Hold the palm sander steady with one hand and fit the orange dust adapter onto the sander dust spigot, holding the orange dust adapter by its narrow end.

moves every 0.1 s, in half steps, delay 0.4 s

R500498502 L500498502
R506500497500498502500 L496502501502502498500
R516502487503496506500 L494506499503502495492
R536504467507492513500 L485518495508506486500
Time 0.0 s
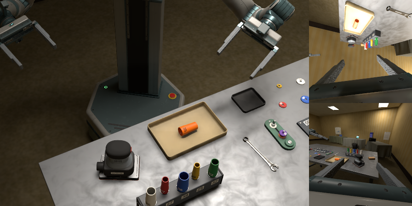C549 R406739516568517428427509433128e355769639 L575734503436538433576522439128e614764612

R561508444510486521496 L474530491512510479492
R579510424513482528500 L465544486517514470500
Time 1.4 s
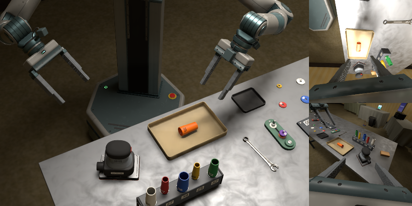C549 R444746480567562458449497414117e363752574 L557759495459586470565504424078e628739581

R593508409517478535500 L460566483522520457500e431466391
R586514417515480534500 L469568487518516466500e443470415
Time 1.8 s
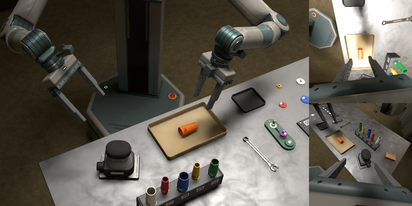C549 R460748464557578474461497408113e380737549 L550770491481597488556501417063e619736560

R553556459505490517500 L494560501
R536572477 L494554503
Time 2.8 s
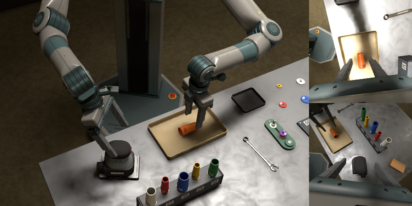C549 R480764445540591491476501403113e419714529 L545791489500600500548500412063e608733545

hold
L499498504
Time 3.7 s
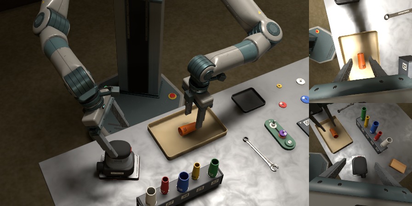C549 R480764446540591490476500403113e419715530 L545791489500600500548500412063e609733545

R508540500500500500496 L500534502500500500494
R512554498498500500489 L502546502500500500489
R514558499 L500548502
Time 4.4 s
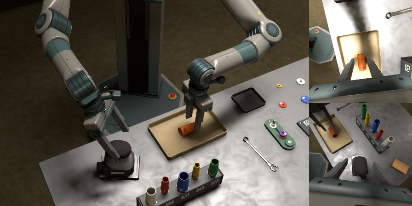C549 R482770445540591491476500403099e421716530 L545795489500600500548501412049e608735546

hold
hold
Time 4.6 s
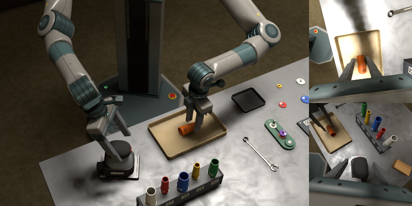C549 R483775445539591490476500403096e423718530 L545800489500600500548501412046e608736547

L498498502500500500460
L498496502500500500460
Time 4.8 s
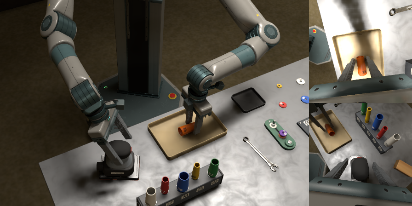C549 R484778445540591491476500403096e425718531 L545802489500600500548500412046e608737547

L498496502500500500460
hold
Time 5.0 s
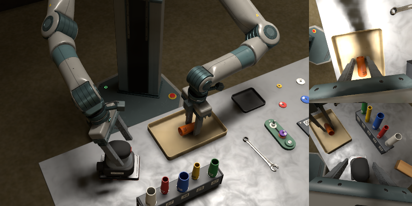C549 R484779445540591491476500403096e425718531 L545803489500600500548500412046e608738547

L498494502
L498482502
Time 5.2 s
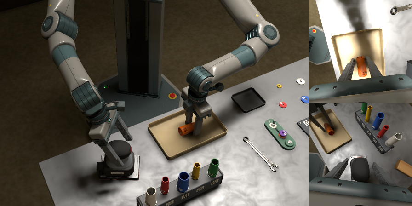C549 R484779445540591490476500403096e425719531 L545804489500600500548500412041e608738547

L498466502
L498440502
L500424502
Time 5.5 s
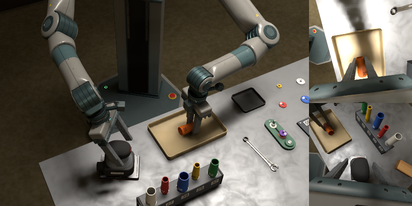C549 R484779445539591490476500403096e425719531 L545803489500600500548500412030e608738547

L500428502
L500446502
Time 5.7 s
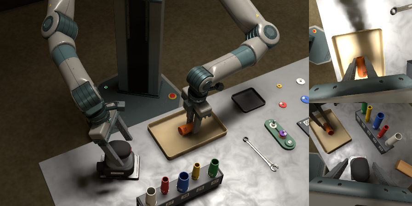C549 R484779445540591490476500403096e425719531 L545803489500600500548500412030e608737547

L498468502
L498480502
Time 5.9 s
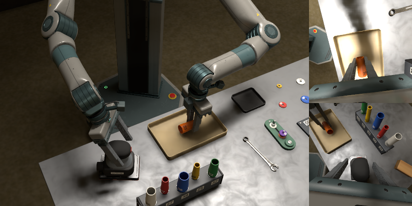C549 R484779445540591490476500403096e425719531 L545799489500600500548500412030e608736546

hold
hold
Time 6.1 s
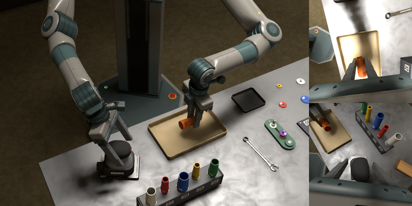C549 R484779445540591490476500403096e425719531 L545793489500600500548500412030e609733545

hold
hold
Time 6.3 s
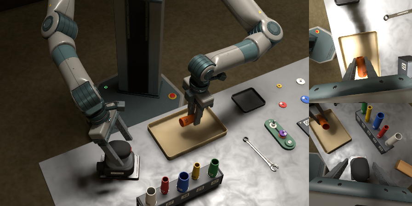C549 R484779445540591490476500403096e425719531 L545790489500600500548500412030e609732545

R500498502500500500482 L491498506499508496500
R500500502500500500460 L479498510500516492500
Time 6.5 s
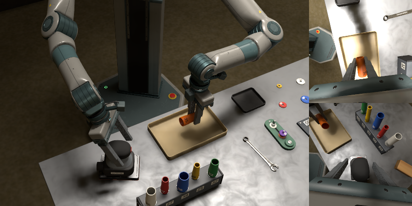C549 R484779445540591490476500403096e425719531 L545789489500600500548500412030e609732545

R500500502500500500460 L456498516501534486500
R498498502500500500460 L437500524504548479500e440486442
L420500529505560473500e426462420
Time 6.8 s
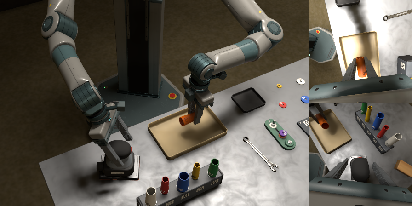C549 R484779445540591490476500403096e425719531 L545789489500600500548500412030e609732544

R499496504498500500460 L413500533506568468500e416440408
R499498504498500500460 L411498533506572466500e405428404
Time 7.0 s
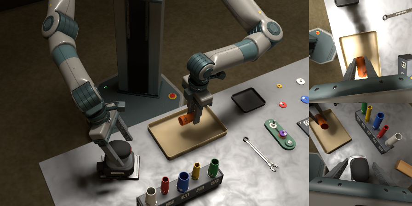C549 R484779444539591491476500403096e426718531 L544789489501600500545500411030e608732544

R499498504500500500490 L411498533506572466500e392436411
R499498504500500500490 L412496531506572466500e380458423
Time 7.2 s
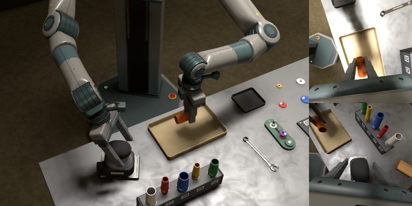C549 R484780444539591491476500403088e426718531 L540789491506600501534498406030e604732540

R499498504498500500490 L412498529508572466500e372480437
R499500504 L409498523508572466500
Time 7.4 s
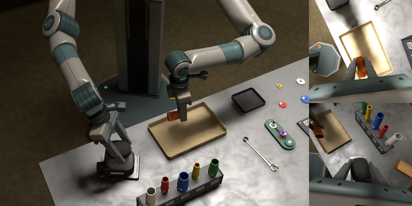C549 R484780444539591491476500403065e426718531 L533790493515599500516498401030e598728533

R499502504 L408498517506572466500
R499506504 L408496509506572466500
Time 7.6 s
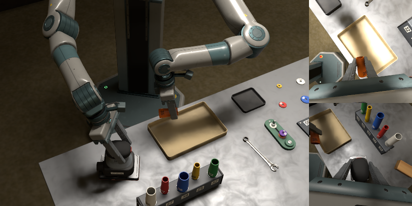C549 R484780444539591491476500403066e426718531 L526790496524597498496499400030e590722525

R501508504 L411496501506574468500
R501510504 L412498488506574468500
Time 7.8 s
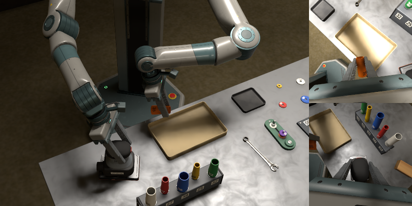C549 R484780444539591491476500403066e427718531 L519790498532595494476502403030e580720520

R501512504 L414498477506574468500
L414498463504572469500
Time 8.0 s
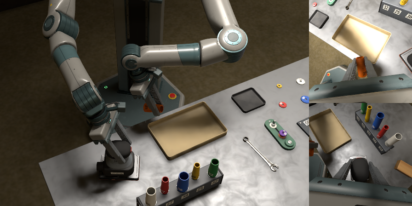C549 R484780444539591491476500403066e426718530 L512790499539591489458507410030e569720516

L416498453504572469500
L416498443504572467500
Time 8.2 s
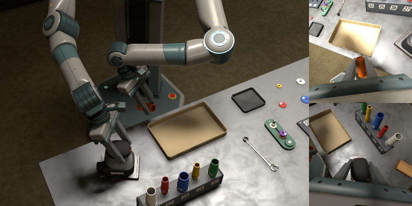C549 R484780444539591491476500403066e427717530 L505790499545588482441513420030e558719513

L418498432506574466500
L419498426506574466500
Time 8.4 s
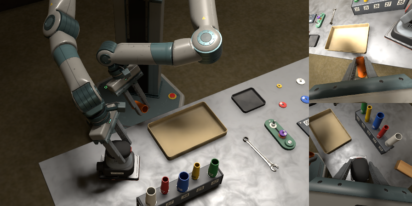C549 R484780444539591491476500403066e427717530 L498790498548584474428521434030e548717511

L420498419506574468500
L419500417506574468500
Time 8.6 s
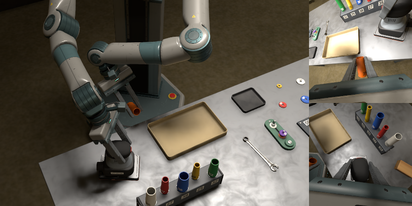C549 R484780444539591491476500403066e427717530 L491790494549580466418529450030e539714510

L419500416506574468500
L417500416506574468500
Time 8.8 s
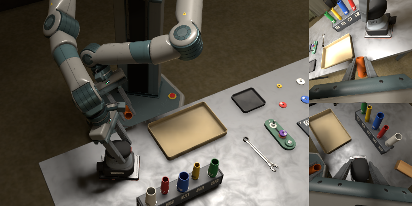C549 R484780444539591491476500403066e427717530 L484790489549576457413538468030e531711510

L417500418506574468500
L415500418506576468500e463480507
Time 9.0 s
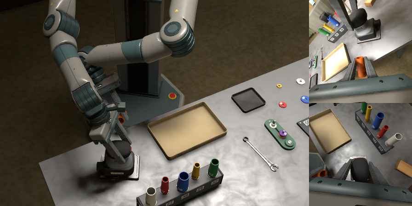C549 R484780444539591491476500403066e427717530 L478790483546572449413546486030e524708510

L416500420506576468500
L416502420506576468500
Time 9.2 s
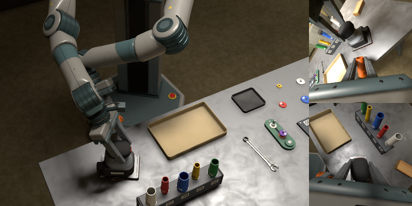C549 R484780444539591491476500403066e427717530 L472790476542569441416554505030e519705511

L414502421504574469500
L414502423506574468500
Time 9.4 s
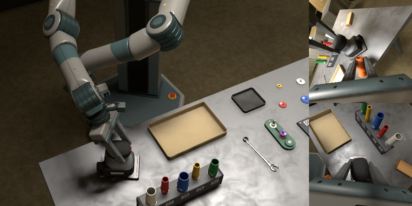C549 R484780444540591491476500403066e427717530 L465790469536567435424562522030e515703511

L415504425507574470500e483506505
L419508426507574470500e497520505
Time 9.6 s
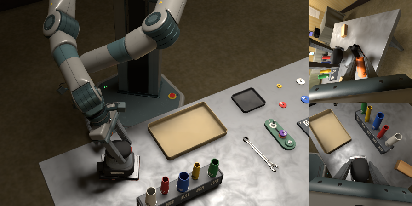C549 R484780444540591491476500403066e427717530 L458790462528566430436567538030e512701512

L434516429505570473500e499522504
L474530448504554479500e508516500
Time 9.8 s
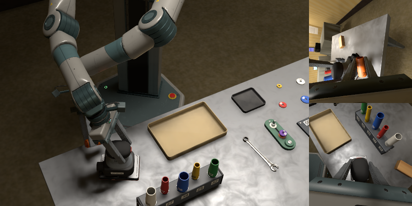C549 R484780444540591491476500403066e427717530 L451791456519565426452572550030e509700513

L513542469
L536538487501516496500
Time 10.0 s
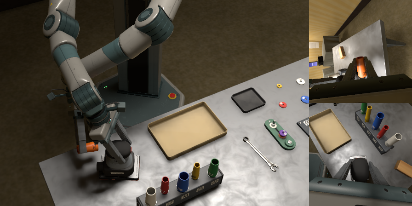C549 R484780444540591491476500403066e427717530 L444791449510565424470574560030e507699513

L538524497
L528510499
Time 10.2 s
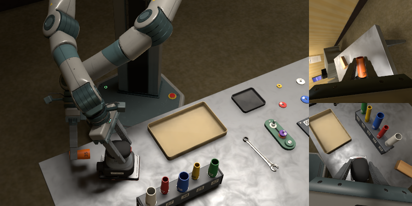C549 R484780444540591491476500403066e427717530 L438792443501566425489575565030e506701514

hold
L508500500
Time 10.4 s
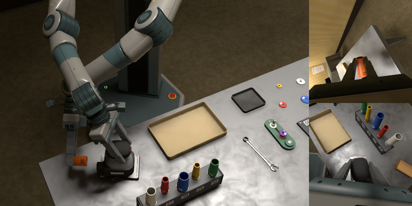C549 R484780444540591491476500403066e427717530 L438795440495566425500575566030e507701513

hold
hold
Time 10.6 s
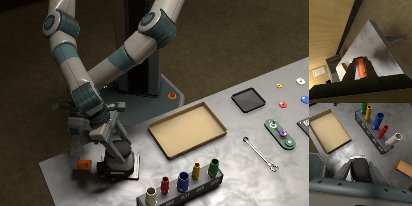C549 R484780444540591491476500403066e427717530 L441798439493566426502575566030e510702513

hold
hold
